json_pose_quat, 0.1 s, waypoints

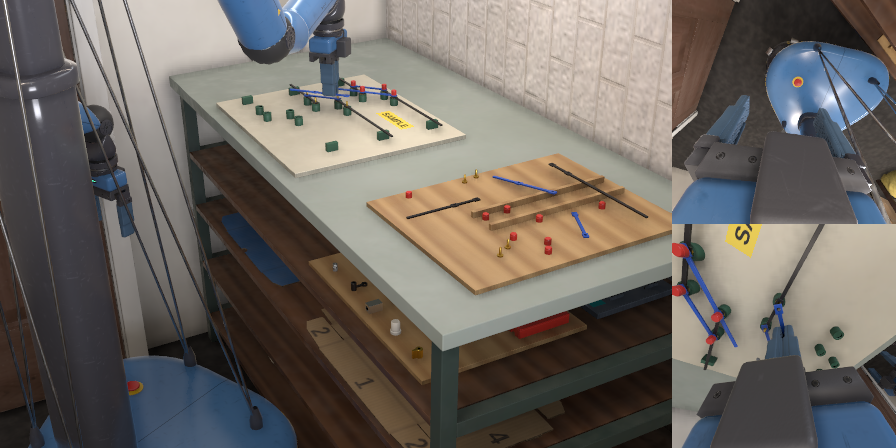R 582 -41 843, 0 0 -100, -97 -25 0, 4. L 150 216 628, 0 0 -100, 0 -100 0, 94. Base. Camera -894 -1244 1508, 69 56 -46, 62 -79 -4
{"right": {"position": [0.582, -0.041, 0.843], "rotation": [0.001, 0.790, -0.614, 0.000], "gripper": 0.004}, "left": {"position": [0.150, 0.216, 0.628], "rotation": [0.000, -1.000, 0.000, 0.000], "gripper": 0.094}, "base": [0.000, 0.000, 0.000]}

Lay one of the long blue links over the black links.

{"right": {"position": [0.582, -0.041, 0.835], "rotation": [0.000, 0.791, -0.611, -0.001], "gripper": 0.000}}
